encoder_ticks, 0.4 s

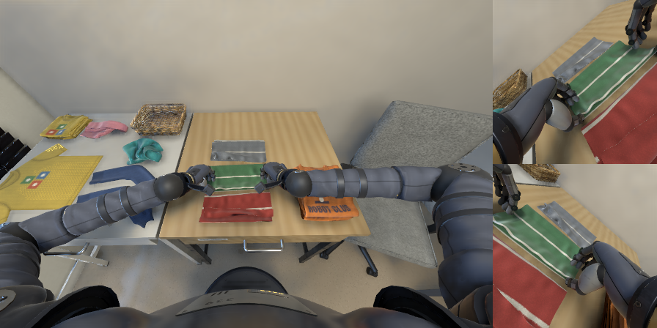R joints 68 43 -102 119 16 -59 88, 481 -75 838, 10 14 -99, 96 24 13, 28, tips 15 26 125, 21 68 126, 4 69 125, -13 68 122, -28 68 110. L joints 37 53 -67 123 17 -58 65, 472 142 835, 10 -14 -98, -97 20 -13, 27, tips 15 -25 124, 21 -68 125, 4 -67 124, -13 -66 122, -28 -69 110. Torso joints 703. Base. Head 0 52. Camera 125 0 1407, 61 0 -79, 0 -100 0
2816,2533,890,3402,2228,1375,3050,28,15,26,125,21,68,126,4,69,125,-13,68,122,-28,68,110,2464,2648,1287,3442,2246,1389,2788,27,15,-25,124,21,-68,125,4,-67,124,-13,-66,122,-28,-69,110,703,0,0,2048,2049,2640

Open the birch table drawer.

2832,2528,890,3396,2284,1374,3027,29,15,24,124,20,68,126,4,69,125,-13,69,121,-28,70,109,2484,2640,1282,3442,2291,1353,2768,29,15,-25,124,21,-69,125,4,-69,126,-12,-69,122,-27,-71,109,703,0,0,2048,2047,2640
